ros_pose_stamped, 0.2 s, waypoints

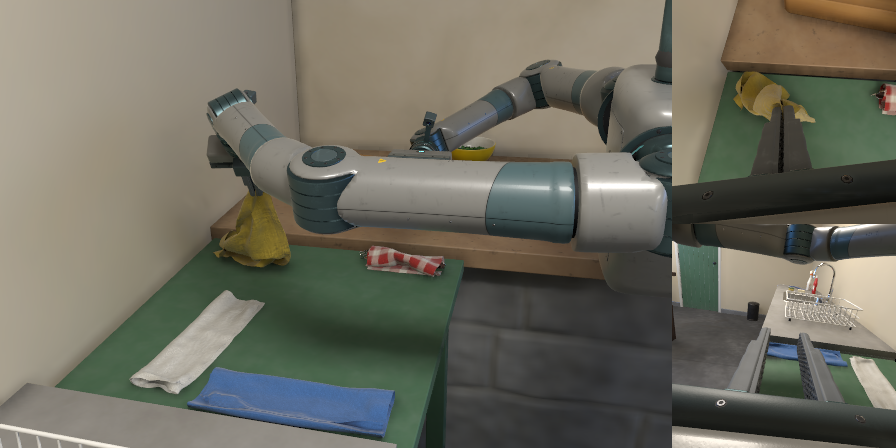R 475 -164 227, 0 100 -4, 100 0 0, 34. L 787 -152 214, 16 -63 -76, -97 -24 0, 2. Base. Camera 241 1066 694, 27 -88 -39, -96 -28 -4
right_pose: {position: {x: 0.4752, y: -0.1636, z: 0.2274}, orientation: {x: -0.510, y: -0.510, z: -0.490, w: 0.489}}
right_gripper: {position: 0.0344}
left_pose: {position: {x: 0.7870, y: -0.1521, z: 0.2143}, orientation: {x: 0.739, y: -0.580, z: 0.271, w: 0.211}}
left_gripper: {position: 0.0019}
base: {forward: 0.0000, left: 0.0000, turn_left: 0.000}

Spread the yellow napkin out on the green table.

left_pose: {position: {x: 0.7694, y: -0.1534, z: 0.2626}, orientation: {x: 0.745, y: -0.590, z: 0.244, w: 0.192}}
left_gripper: {position: 0.0000}
base: {forward: 0.0001, left: -0.0002, turn_left: 0.000}
